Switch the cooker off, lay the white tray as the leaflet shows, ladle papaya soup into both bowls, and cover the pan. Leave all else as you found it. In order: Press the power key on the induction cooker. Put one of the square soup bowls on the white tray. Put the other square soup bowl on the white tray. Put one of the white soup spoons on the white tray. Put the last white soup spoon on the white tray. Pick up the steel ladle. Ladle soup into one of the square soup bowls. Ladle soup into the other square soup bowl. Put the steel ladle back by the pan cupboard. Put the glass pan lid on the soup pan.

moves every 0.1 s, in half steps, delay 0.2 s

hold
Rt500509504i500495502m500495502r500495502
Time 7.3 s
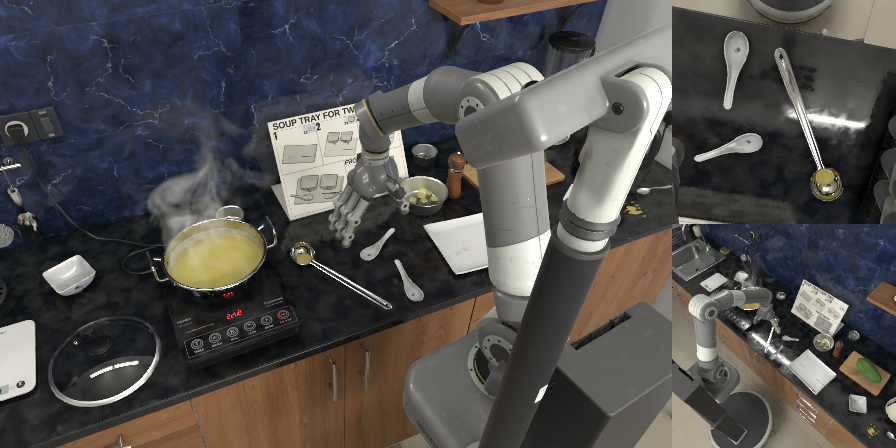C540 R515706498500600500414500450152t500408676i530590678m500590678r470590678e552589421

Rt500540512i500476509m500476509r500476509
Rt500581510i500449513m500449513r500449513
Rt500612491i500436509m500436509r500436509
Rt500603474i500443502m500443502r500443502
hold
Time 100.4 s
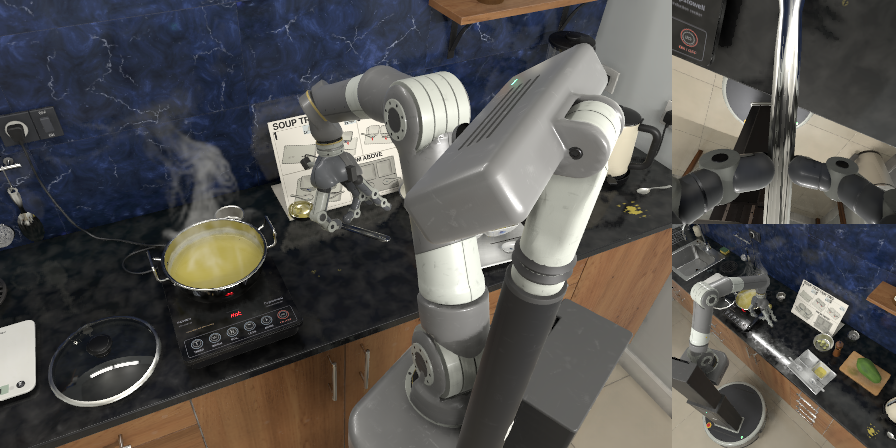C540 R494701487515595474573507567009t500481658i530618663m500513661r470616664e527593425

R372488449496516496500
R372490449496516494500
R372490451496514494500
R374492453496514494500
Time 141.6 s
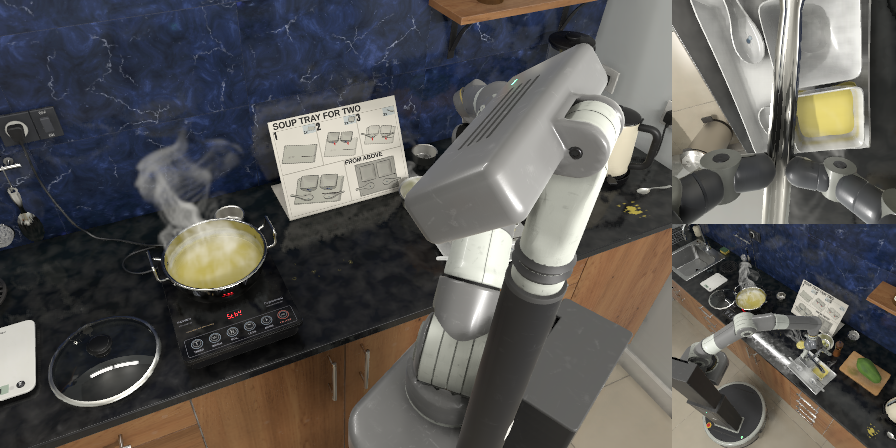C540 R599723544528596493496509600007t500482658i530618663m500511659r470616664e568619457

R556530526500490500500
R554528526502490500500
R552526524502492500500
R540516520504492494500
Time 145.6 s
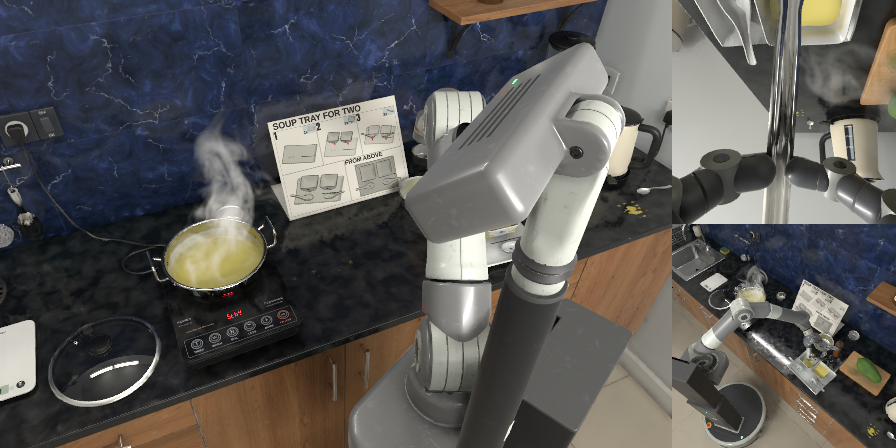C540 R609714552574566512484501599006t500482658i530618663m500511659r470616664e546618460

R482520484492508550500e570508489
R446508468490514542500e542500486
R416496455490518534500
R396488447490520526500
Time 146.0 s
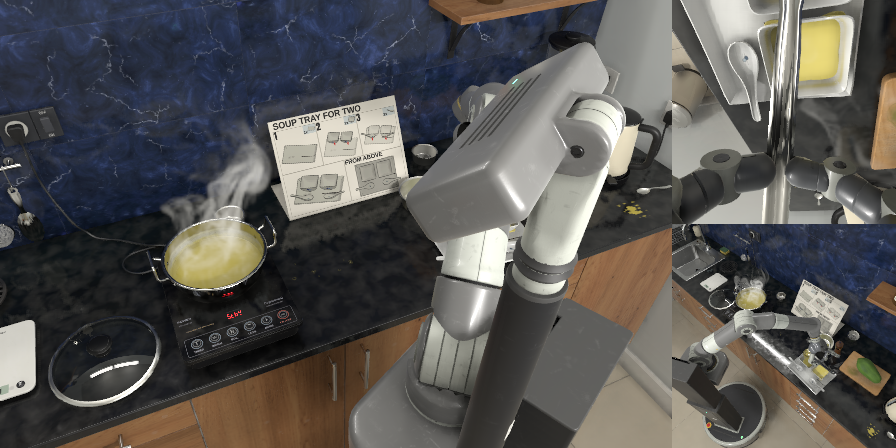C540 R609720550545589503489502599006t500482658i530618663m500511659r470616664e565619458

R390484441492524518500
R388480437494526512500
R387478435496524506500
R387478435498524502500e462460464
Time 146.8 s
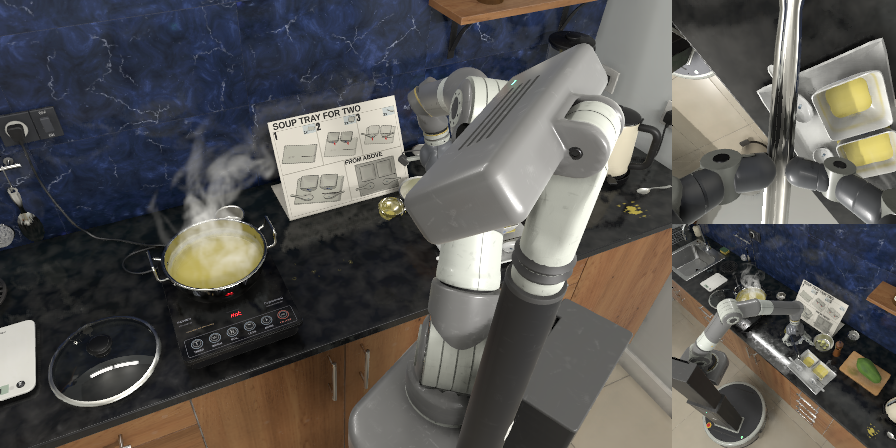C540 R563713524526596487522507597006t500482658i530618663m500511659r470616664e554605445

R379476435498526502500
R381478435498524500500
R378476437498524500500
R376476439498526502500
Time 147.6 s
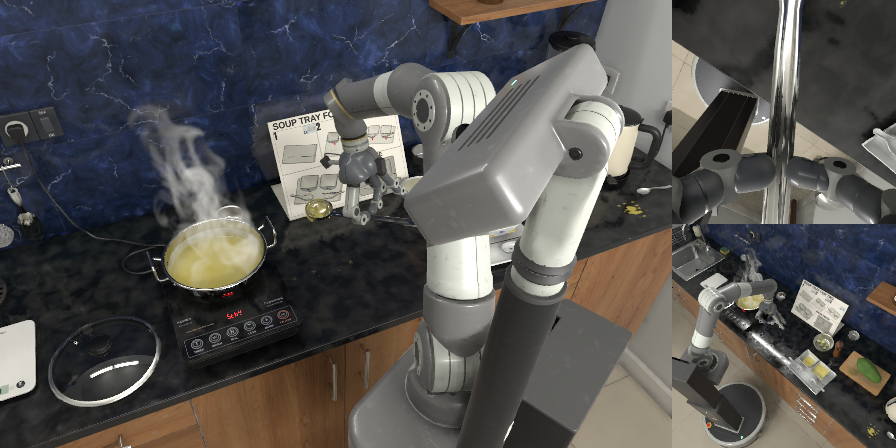C540 R510703496519596478557508582006t500482658i530618663m500511659r470616664e538595431

R376484443498522498500
R378486445498522496500
R378488447496522496500
R376490447496522496500e454520520
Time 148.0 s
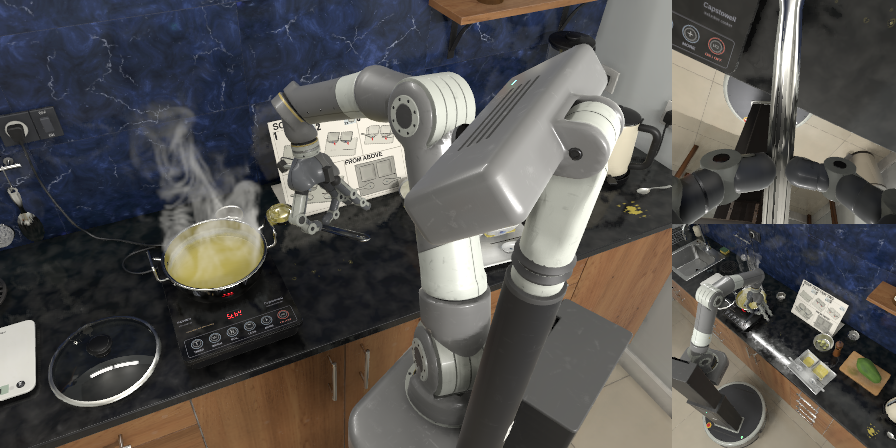C540 R483699483518595474570506571006t500482658i530618663m500511659r470616664e529595430

R376492447498520494500e448526522
R378492449498520494500
R384494455496518494500
R394500461494516492500
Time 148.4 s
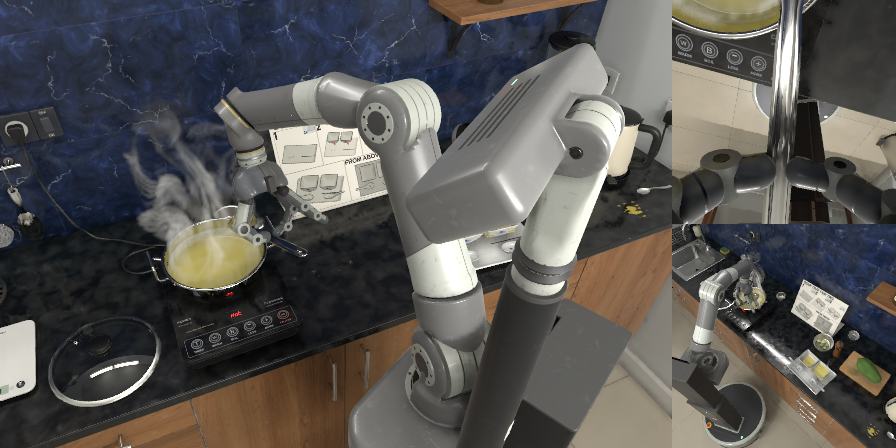C540 R456697471519593469581503558006t500482658i530618663m500511659r470616664e518600434

R412512473492514490500
R428522485490510490500
R448530500488506488500
R462538510486504486500
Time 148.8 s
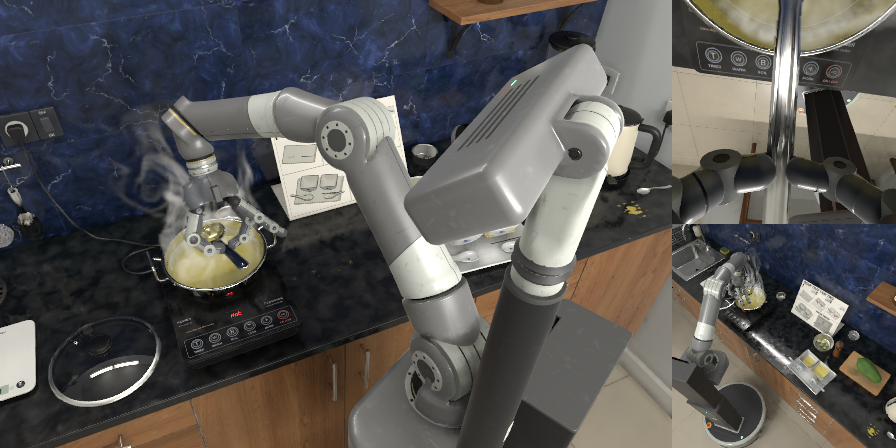C540 R434698464522590463588499548006t500482658i530618663m500511659r470616664e502610438

R472546516484502486500
R476550520482500486500
R480550520482498486500
R482548518484498486500
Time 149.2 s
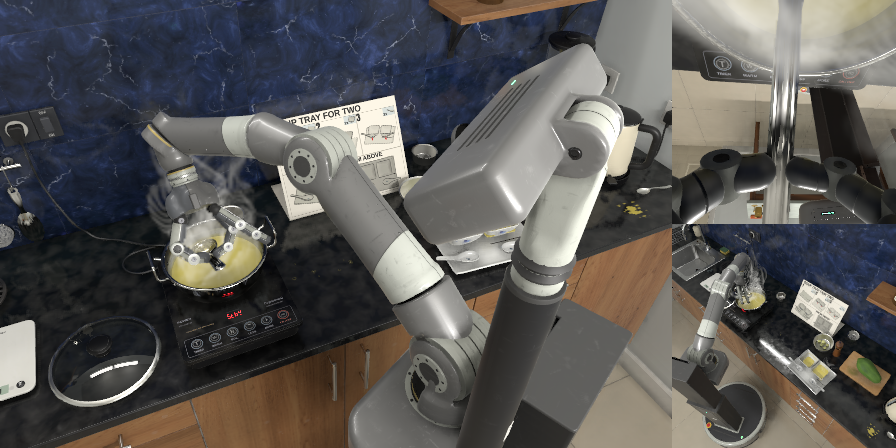C540 R426706465531582452588494547006t500482658i530618663m500511659r470616664e488627445

R486542514490500490500
R488536510494500494500
R494528508498500500500
R496524508502500502500
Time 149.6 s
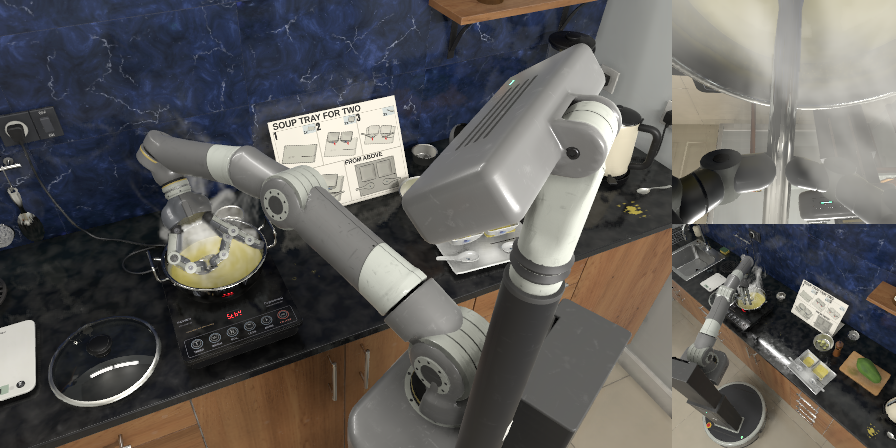C540 R423716469538574444587491548006t500482658i530618663m500511659r470616664e476650449

R500516508506500504500
R498514508510500506500
R496510510510500508500
R494508510510500508500
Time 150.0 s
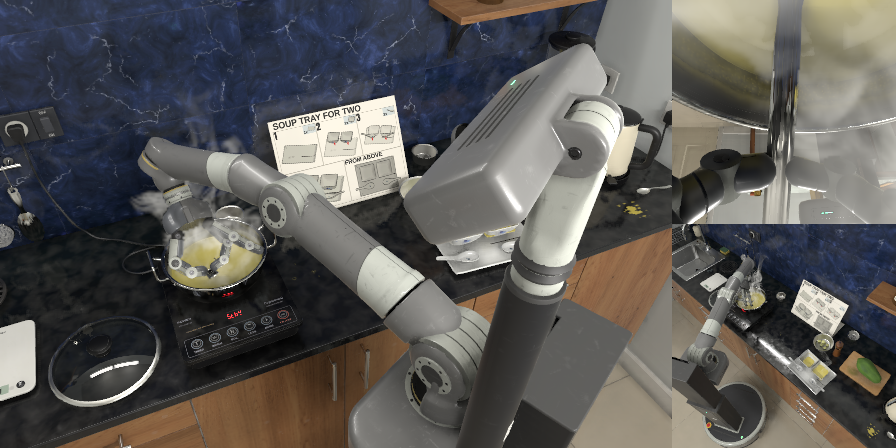C540 R422721470537575446587491548006t500482658i530618663m500511659r470616664e474655450

R494508508510500508500
R496504508510500508500e522470506
R498496506510500510500
R502486504508502510500
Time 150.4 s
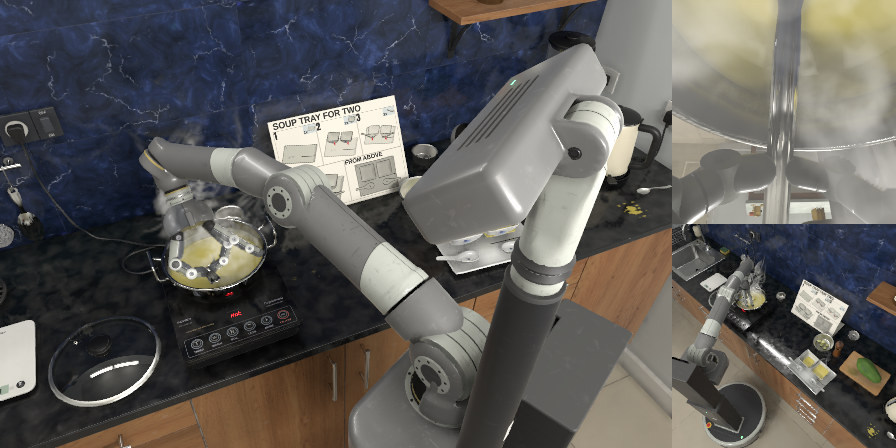C540 R421724472534580451588492548006t500482658i530618663m500511659r470616664e477650450

R504476500506502508500
R506470498504500508500
R510468496504500510500
R512468496506502510500
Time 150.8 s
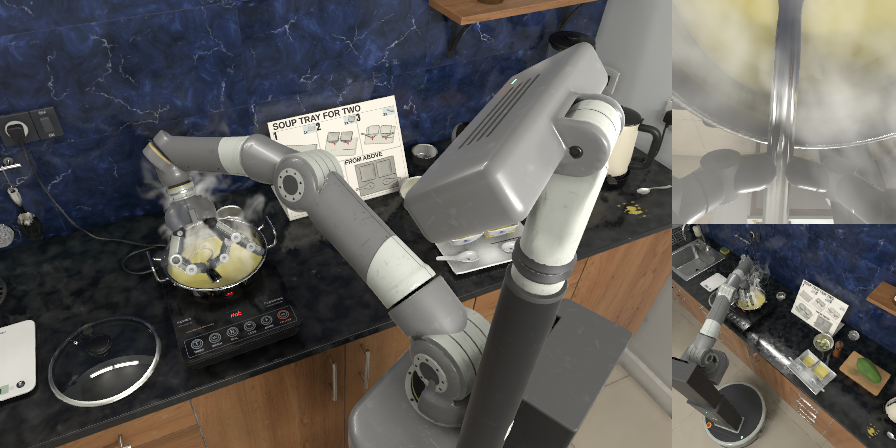C540 R421721473528585455588496547006t500482658i530618663m500511659r470616664e482642451

R512468492506500510500
R514472490508500510500
R516474486510500512500
R518474484510502512500
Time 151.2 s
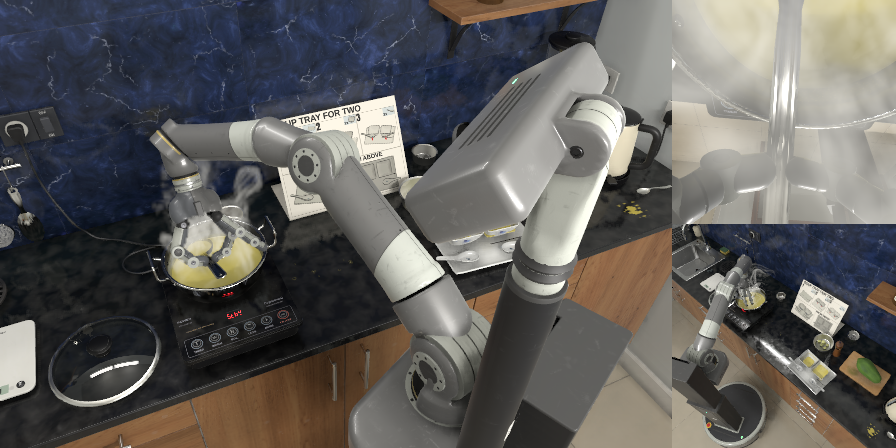C540 R423714472521588458589501546006t500482658i530618663m500511659r470616664e489631450

R518474484510502512500
R516476484512500512500
R516478486512500512500
R516480486510500510500
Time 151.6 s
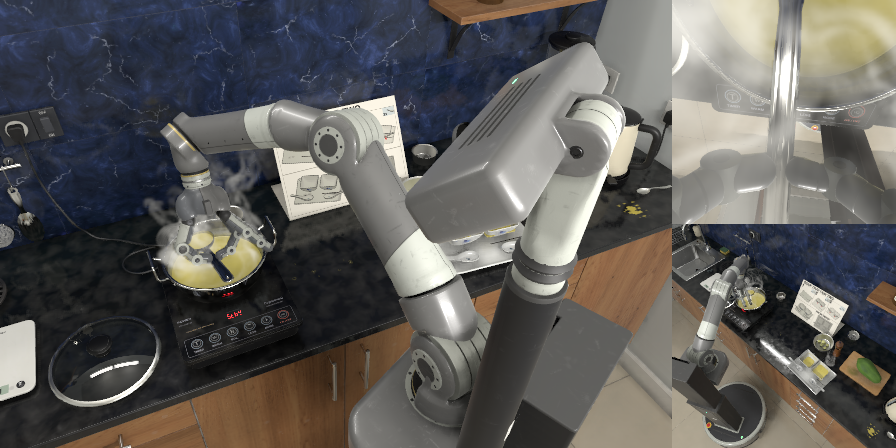C540 R427710469514592464589505546006t500482658i530618663m500511659r470616664e499618446

R510486492506500508500
R504492496504500504500
R502496498502500502500
hold
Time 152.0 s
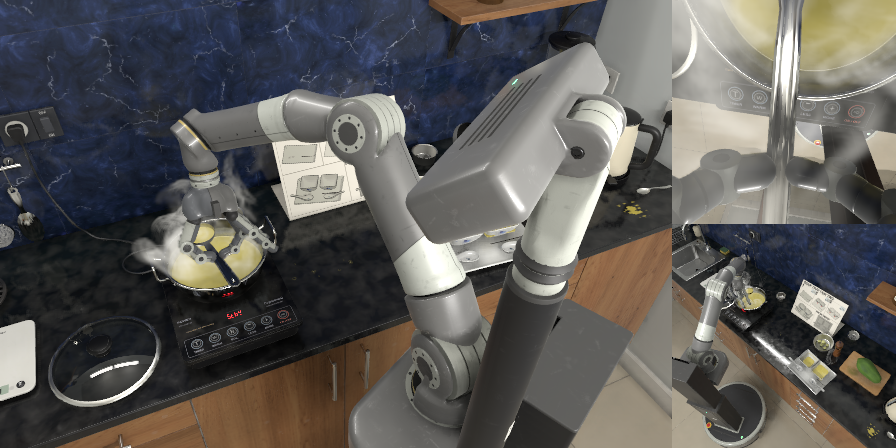C540 R429706466506595471588508546006t500482658i530618663m500511659r470616664e506609440

hold
hold
hold
hold
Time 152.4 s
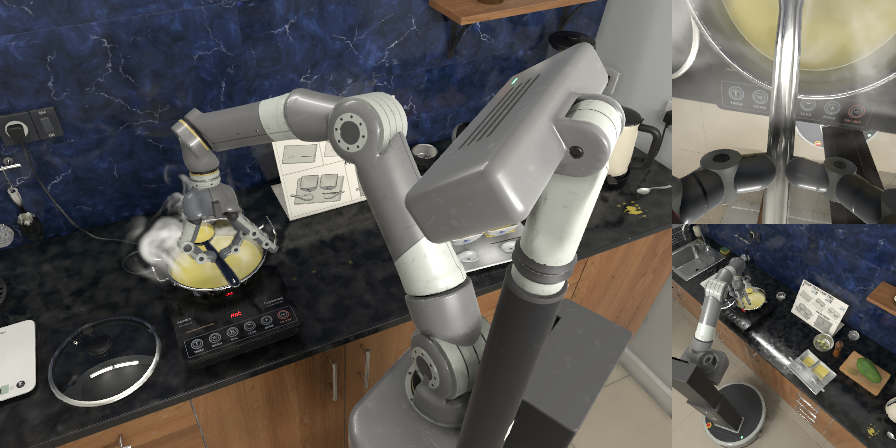C540 R430706466506596471588509546006t500482658i530618663m500511659r470616664e507608440

hold
hold
R504498500e508500502
R506496500
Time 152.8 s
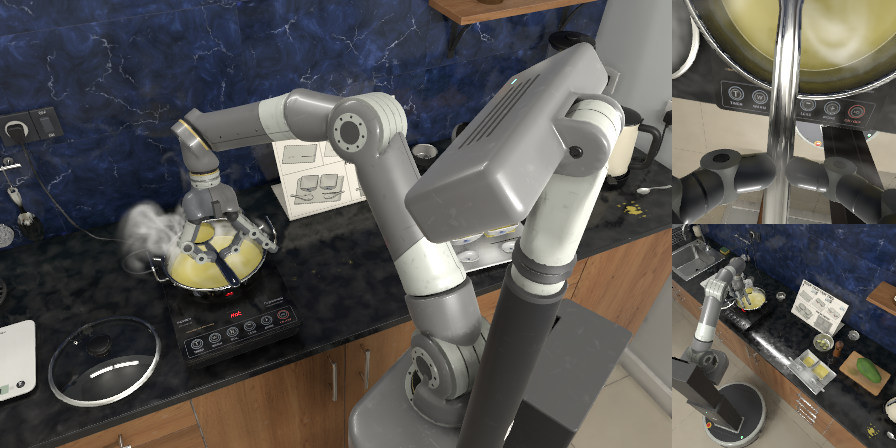C540 R430706466506596471588509546006t500482658i530618663m500511659r470616664e507608440

R512494502
R516492502
R522490502
R528488504
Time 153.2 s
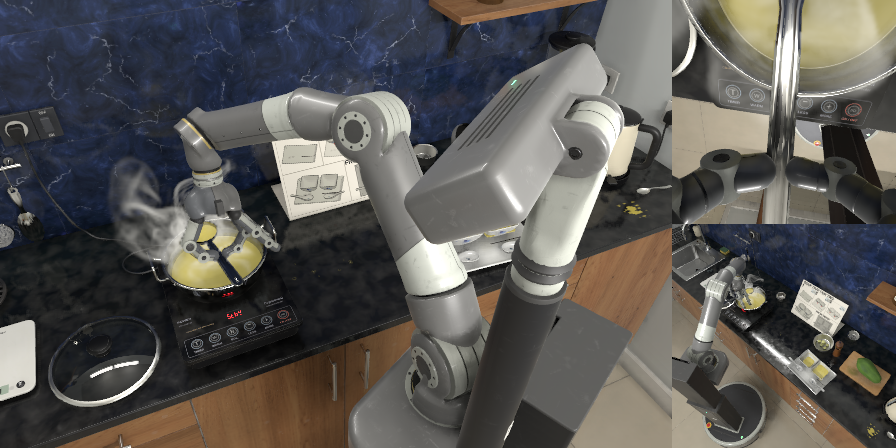C540 R431705466506596471588509546006t500482658i530618663m500511659r470616664e509608440

R532488504
R532488504
R536488506
R540488508502498500500
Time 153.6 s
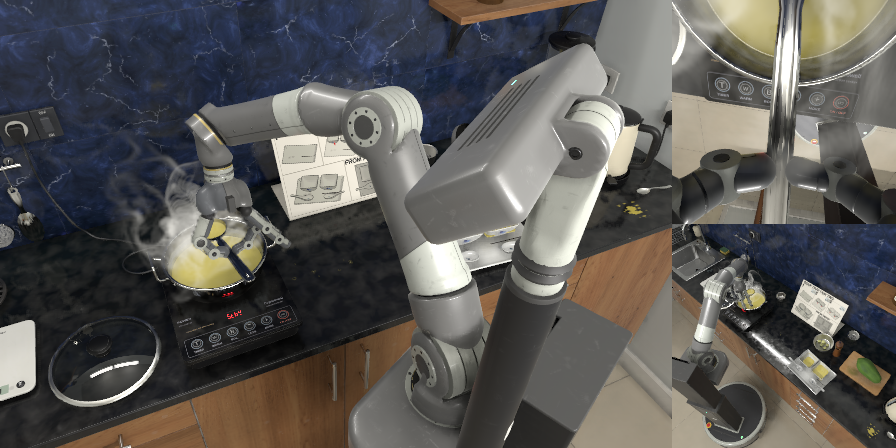C540 R438703467506596471588509546006t500482658i530618663m500511659r470616664e513605438

R546488510502496500500
R552490514500492500500
R562494520500490500500
R570494525500488500500
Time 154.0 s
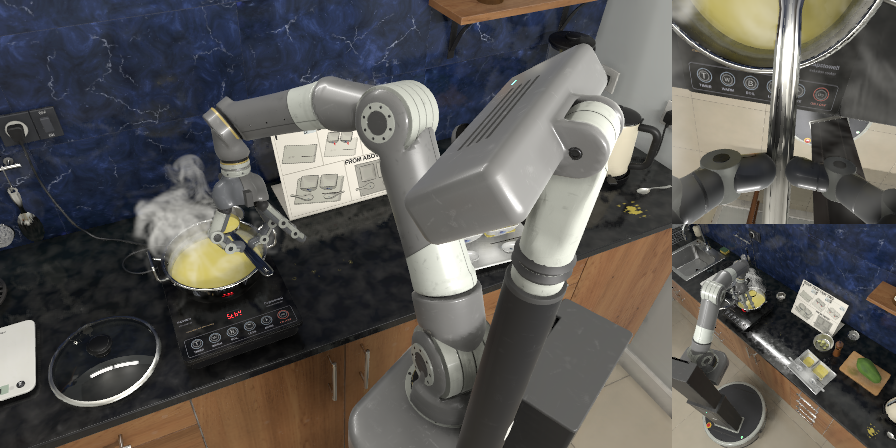C540 R446701469506596472587509548006t500482658i530618663m500511659r470616664e518601435

R580496529500484500500e536488494
R586496533500482500500e536490496
R588498537500482498500e532490494
R590500537502480498500e530492494
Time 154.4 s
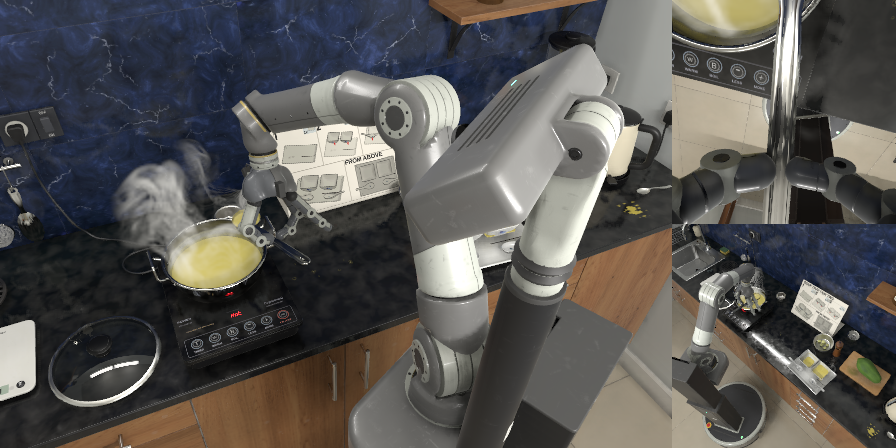C540 R463700475509596472581509557006t500482658i530618663m500511659r470616664e525598433

R588500537502480500500e528492494
R590500539500480500500
R590504541500480498500
R590506543500482498500
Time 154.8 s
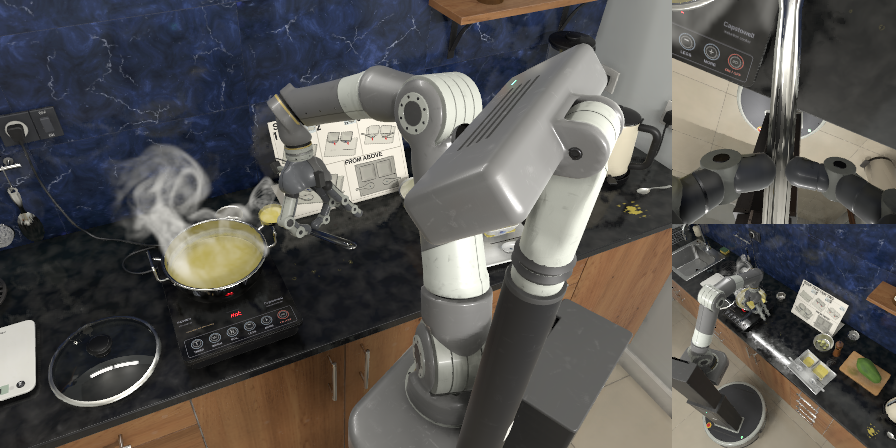C540 R483700483513596474572509569006t500482658i530618663m500511659r470616664e532596432

R590508541502482500500
R590510541502480500500
R590512543502482500500
R590514545500482500500e530508514
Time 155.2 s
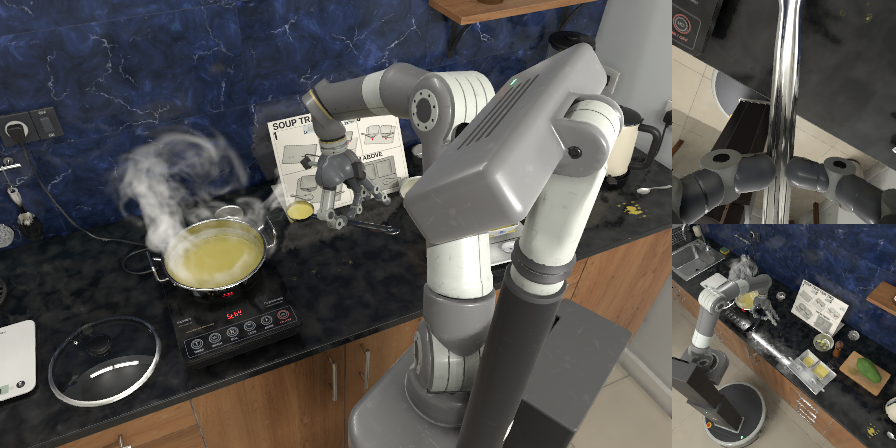C540 R503702493517596476561509579006t500482658i530618663m500511659r470616664e537595432

R590516543500482500500e530510516
R590516543502482498500e526508514
R588516543502482498500
R588514543502482500500
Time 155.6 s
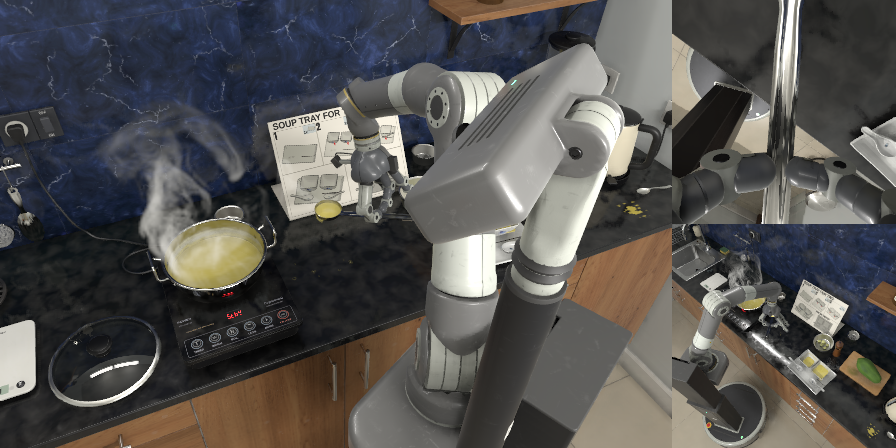C540 R523705502520596479549509587006t500482658i530618663m500511659r470616664e543597434

R588516545502482500500
R588516545502484500500
R586516547502482500500
R584516545500482500500e534520524
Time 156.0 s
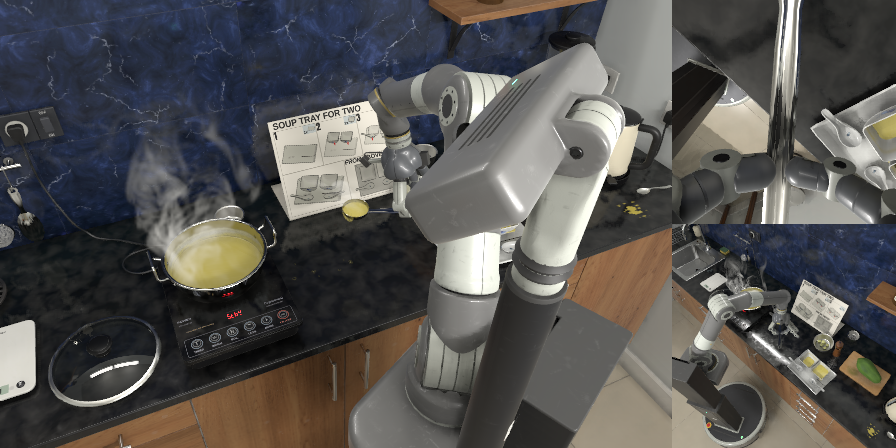C540 R543709512523596482537509593006t500482658i530618663m500511659r470616664e549599438

R584516545500482500500e536522524
R584516545502482500500e532524522
R582516545502482500500e530524522
R580514545502482500500e532526524
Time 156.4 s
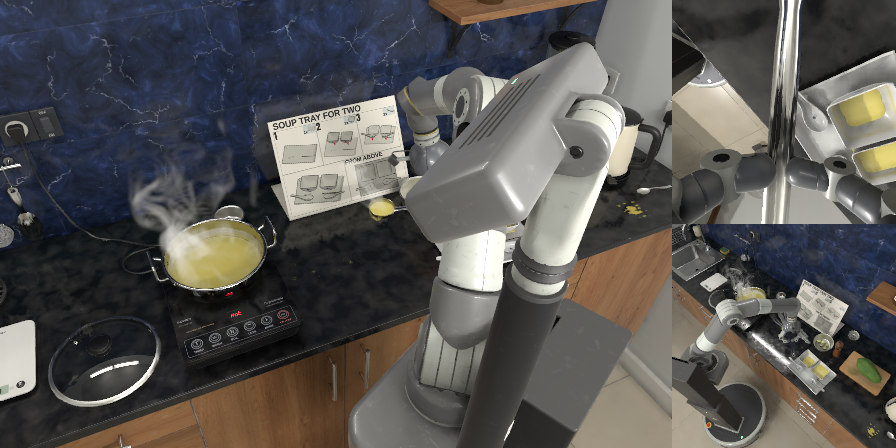C540 R561713523525596485524509597006t500482658i530618663m500511659r470616664e556604444

R582516547502482500500
R580518545502482500500
R576518543502484500500
R572518541502484500500
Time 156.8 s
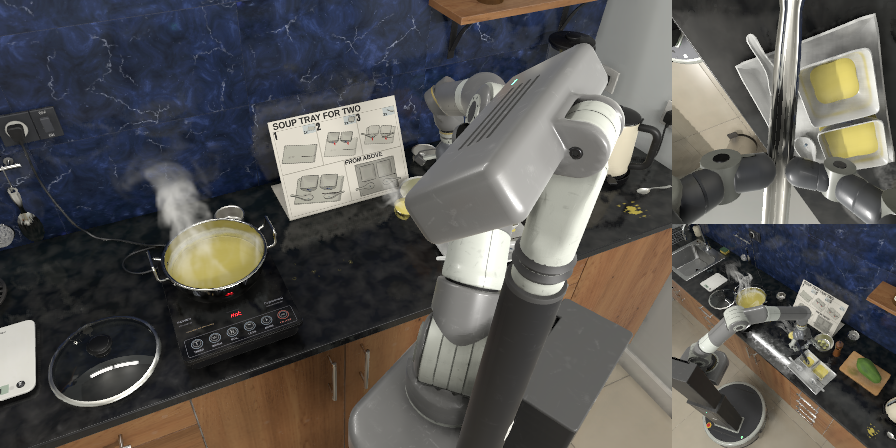C540 R579717533527596488510509599006t500482658i530618663m500511659r470616664e563610450

R570520537502486500500
R566524535502488500500
R564526533502488500500
R560526530502488500500e536540520
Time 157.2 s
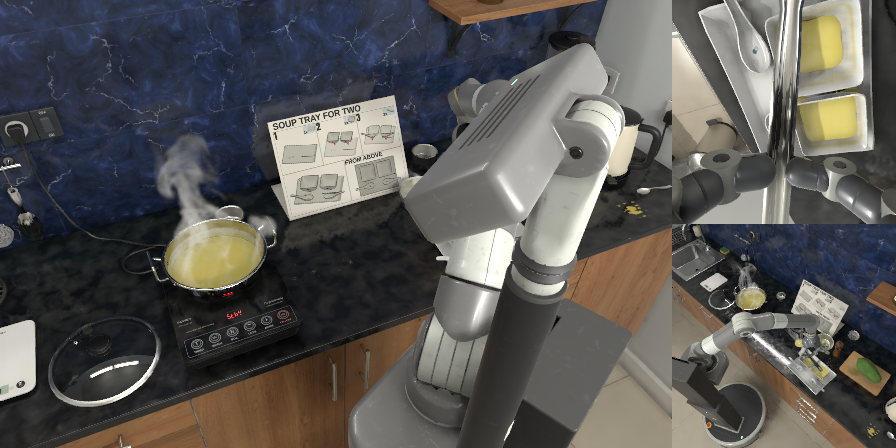C540 R595721542528596492499509600006t500482658i530618663m500511659r470616664e569618455

R556528528502490500500e532540518
R556528526502492500500
R552528526502490500500
R550526524502490500500
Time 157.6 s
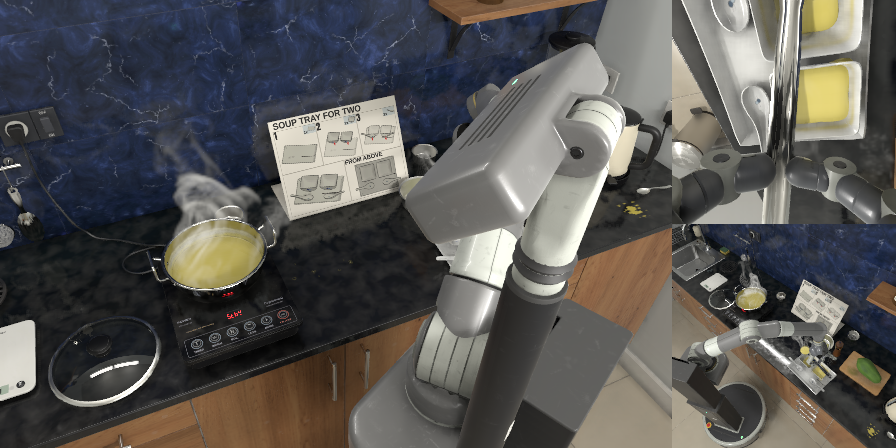C540 R609728549529596494491509599006t500482658i530618663m500511659r470616664e575627460

R542516520502492494500
R528502516504494488500
R506484508508496480500
R490470498510498474500
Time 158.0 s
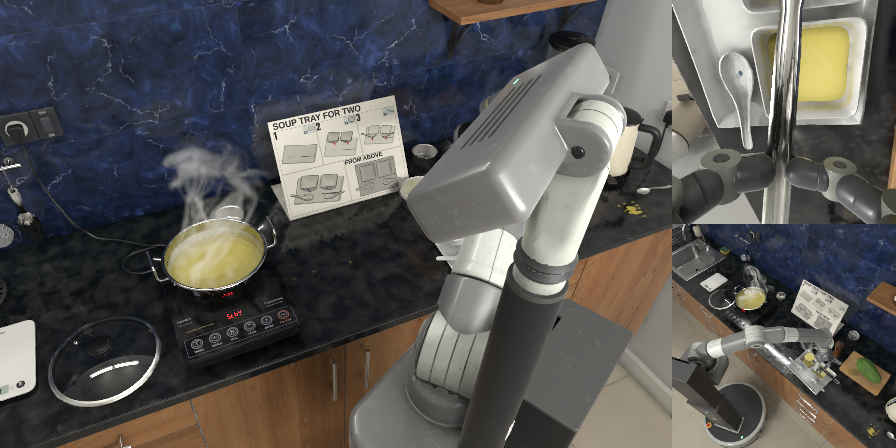C540 R619733554532595497485508598006t500482658i530618663m500511659r470616664e579635464

R478460496510498470500
R474460494510498468500
R470462494510498466500
R470464492508498466500e442470494
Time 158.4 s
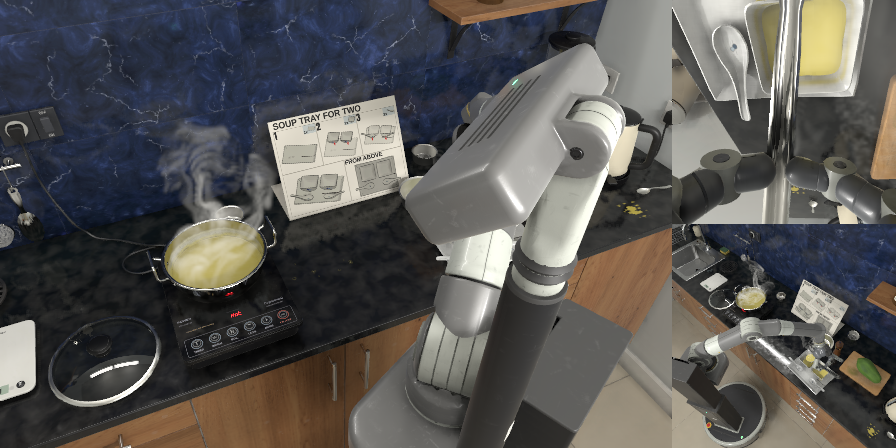C540 R617726554550586504484504599006t500482658i530618663m500511659r470616664e571628462

R466464492508500466500
R466468492508500466500
R462470492508500468500
R460472490508500468500
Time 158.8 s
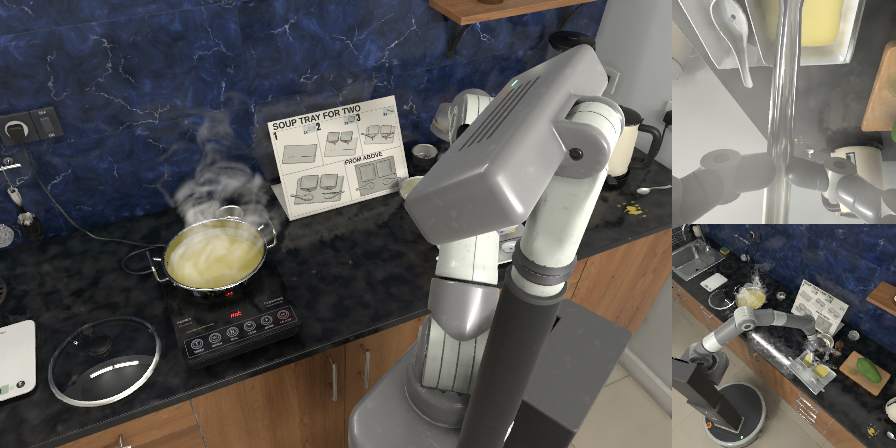C540 R612719553568573510484501599006t500482658i530618663m500511659r470616664e558620460

R460476490506500466500
R458480492504500464500
R454482494504500464500
R454482494504502466500
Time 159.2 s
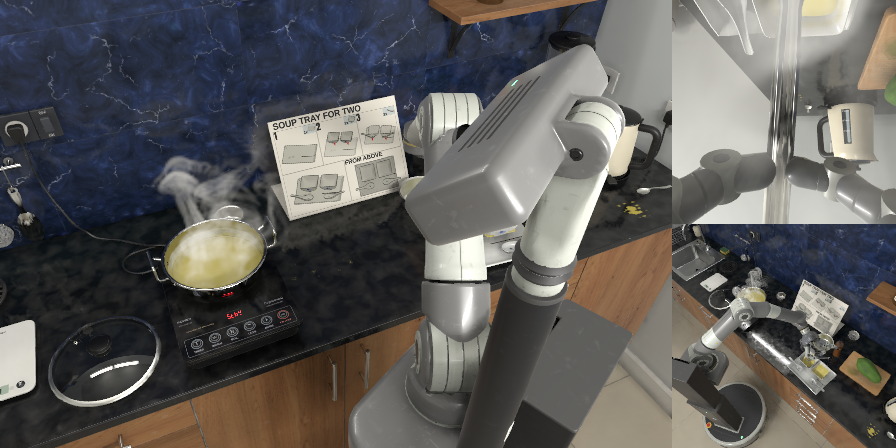C540 R603712551585550515483499599006t500482658i530618663m500511659r470616664e544619460

R456486492504502466500
R458490492504500468500
R464494494504500474500
R472496496504500480500e466528512
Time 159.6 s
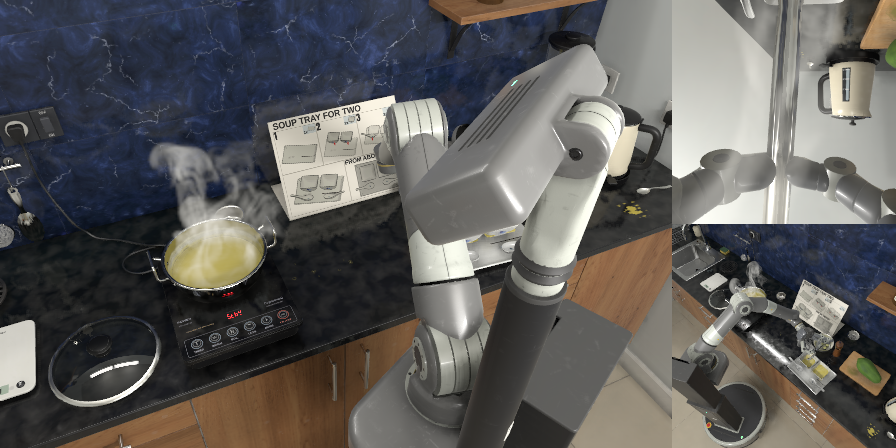C540 R594708550595527517483499599006t500482658i530618663m500511659r470616664e530624463

R482498496502502486500e480522510
R490498496500502490500
hold
R498500500
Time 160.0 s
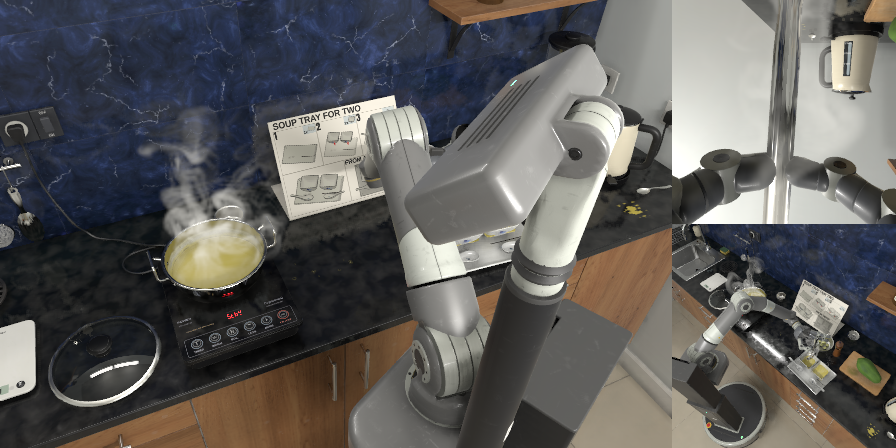C540 R588707549598513517483499599006t500482658i530618663m500511659r470616664e522629465

hold
hold
hold
R502498500
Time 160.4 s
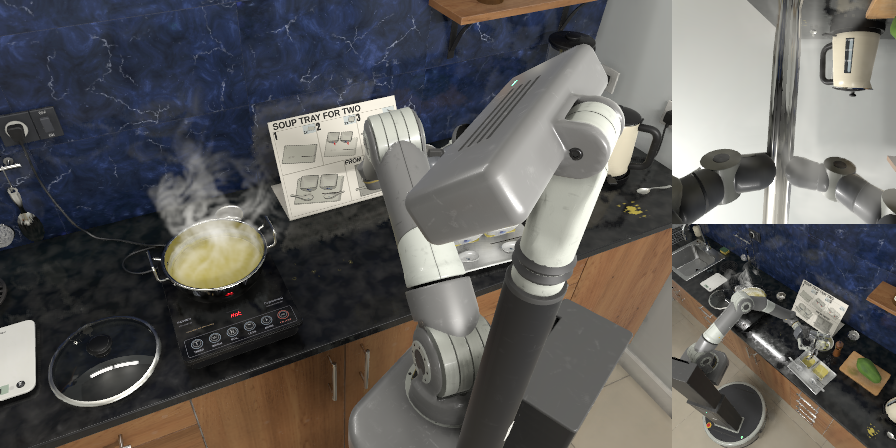C540 R588707549598512517483499599006t500482658i530618663m500511659r470616664e521630466

R510498500498500506500
R522500502498500516500
R540502504496500530500
R556506508492500542500
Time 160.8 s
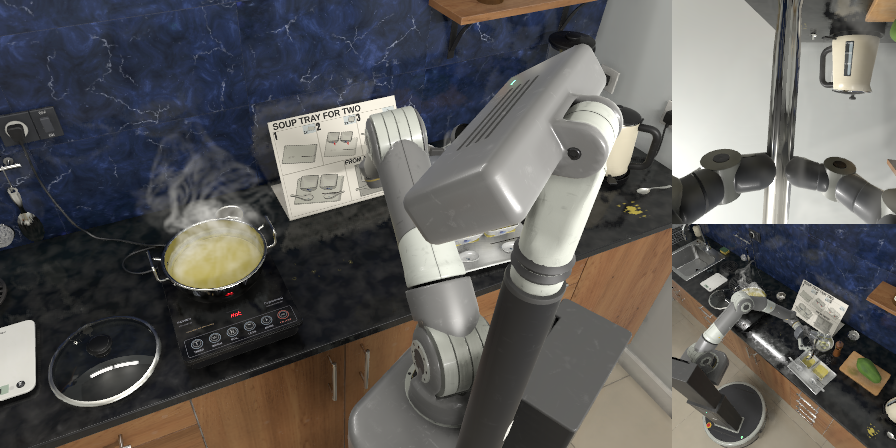C540 R589707549597515517483500599006t500482658i530618663m500511659r470616664e522629465

R568510511492500554500
R572518511492500560500
R570526511492500562500
R564532511492500562500
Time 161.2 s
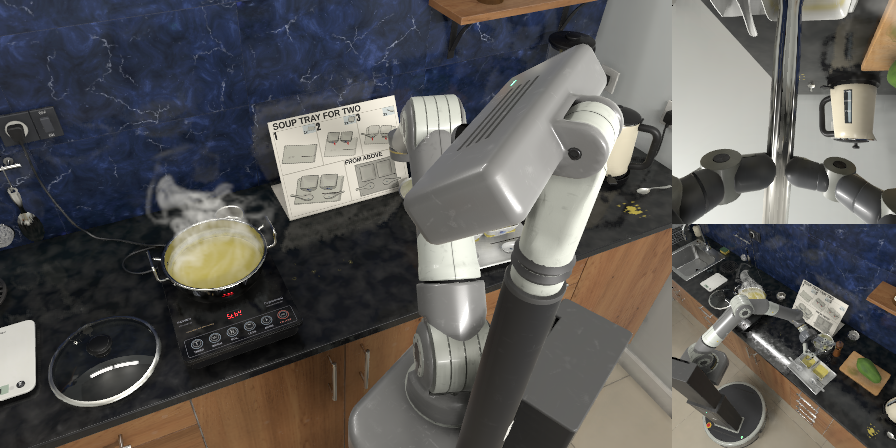C540 R602710551587547514484500599006t500482658i530618663m500511659r470616664e538621462

R544534506492500560500e610504485
R520532496492504556500
R482520482492510550500
R444508470490514542500
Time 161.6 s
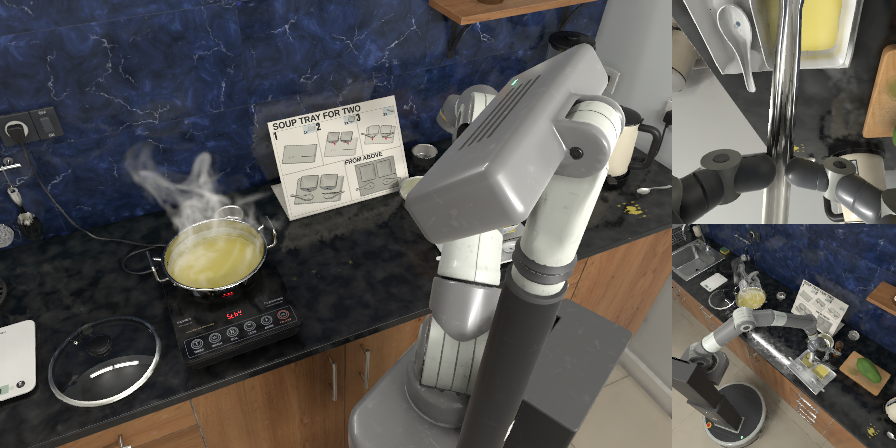C540 R612718552559580508485501599006t500482658i530618663m500511659r470616664e560619458

R414496455490518534500
R398488447490520526500
R392482441492522518500
R388482437494524512500e472462472
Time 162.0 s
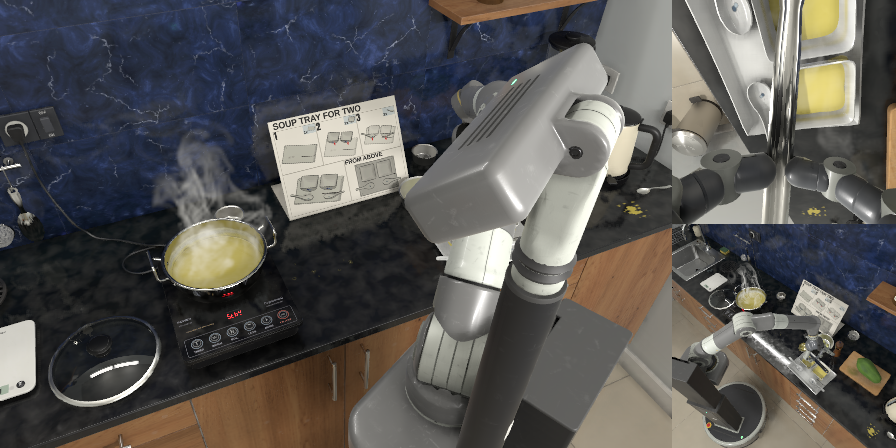C540 R599720544535594497496505600006t500482658i530618663m500511659r470616664e568618456

R387480435496526506500e468460468
R387476435498526502500e460460466
R385476435498526502500e458462466
R383476435498526502500e458466468
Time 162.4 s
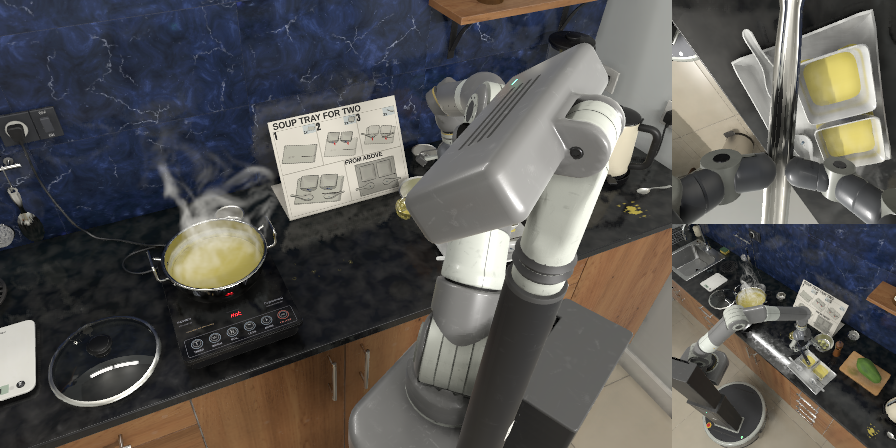C540 R575716531527596489513508599006t500482658i530618663m500511659r470616664e562610449

R382476437498526502500e458470468
R382476437498526502500e460474470
R382476437498524500500e462478472
R380476437498524500500e464480474
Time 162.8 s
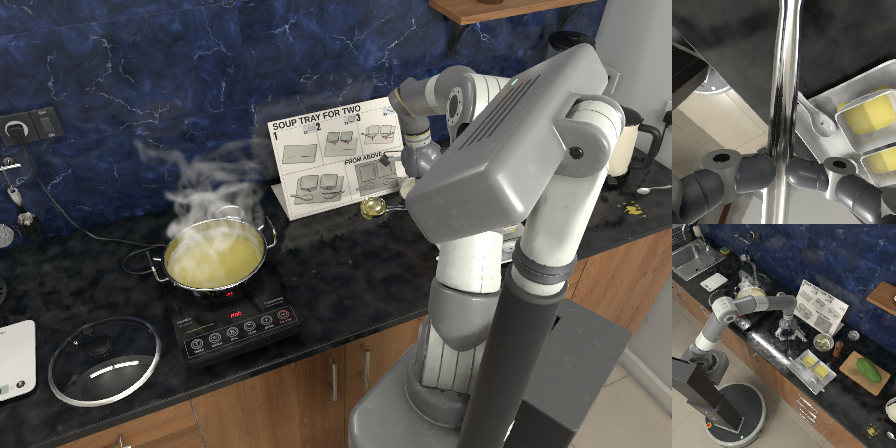C540 R550710517524596484532507595006t500482658i530618663m500511659r470616664e552602441

R376476437498526502500
R376476439498526502500
R376478439498524502500
R376480439498524500500
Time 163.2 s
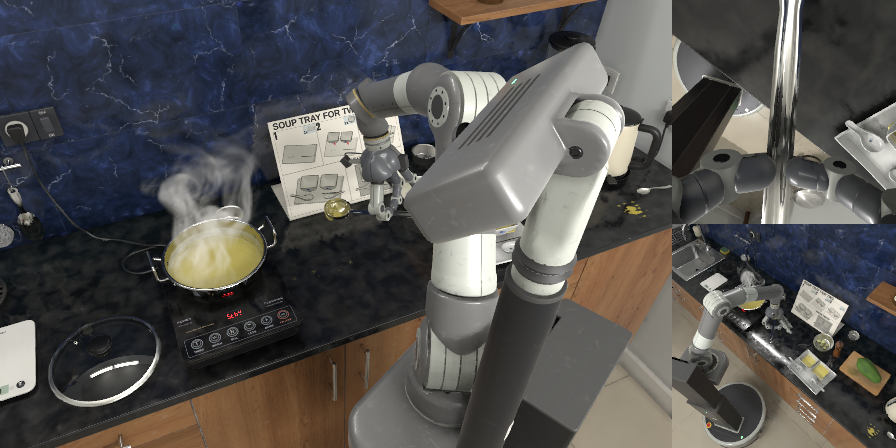C540 R524705503521596480549508587006t500482658i530618663m500511659r470616664e544597435

R378480443498524498500
R376480443498522498500e468504500
R376484443498522498500
R378486445498522496500
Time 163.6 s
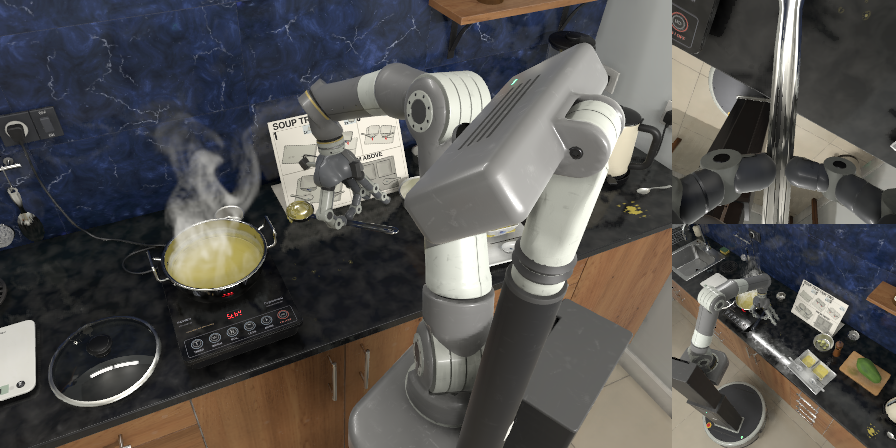C540 R497701490518595476564507576006t500482658i530618663m500511659r470616664e535595431

R378488447498520496500
R376490447498520494500
R376490447498522494500
R378492449496520494500e442530524
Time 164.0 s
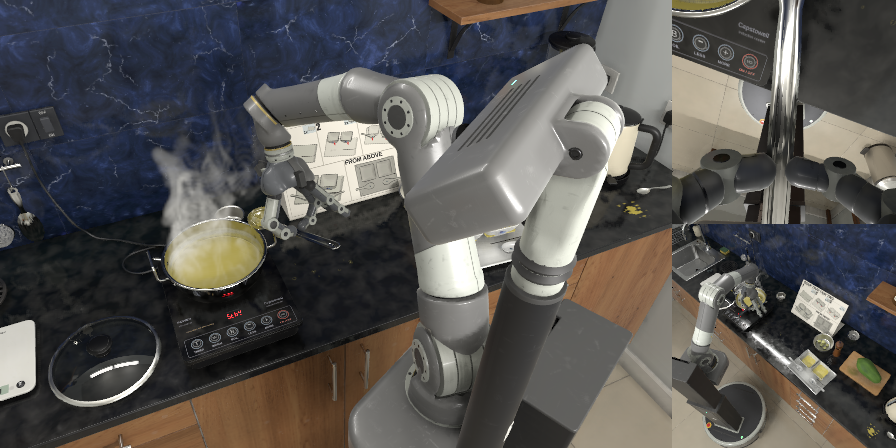C540 R470698477518594472576505565006t500482658i530618663m500511659r470616664e526598433

R384496455496518494500e440538528
R394502463496518492500
R410512473492514492500
R428520483490510490500
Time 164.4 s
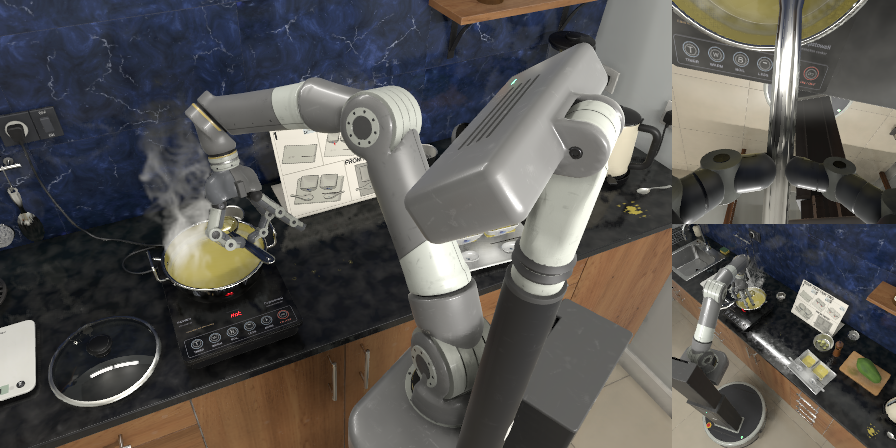C540 R444696467520592467585501553006t500482658i530618663m500511659r470616664e512605438

R448530500488506488500
R464540510484502486500
R472546516482500486500
R476550520482500484500
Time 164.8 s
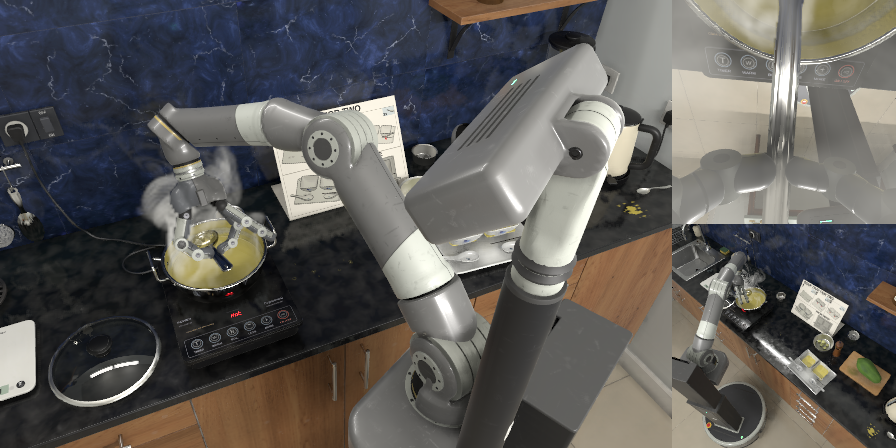C540 R429701464526587458588496547006t500482658i530618663m500511659r470616664e496618443

R480548520484500486500
R482548518486500488500
R486542514490500490500
R490536512494500494500
